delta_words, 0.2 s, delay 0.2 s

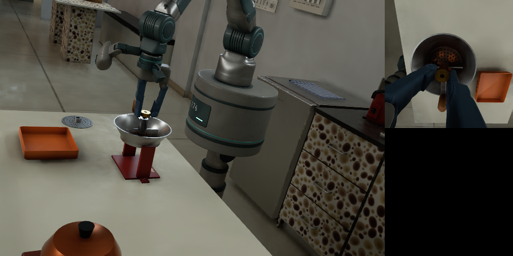R -64 398 1093, 0 100 0, -98 0 -20, 28. Camera 580, 8 35 93, 98 -22 0

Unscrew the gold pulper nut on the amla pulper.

R right 3 near 7 ccw 30 close 28
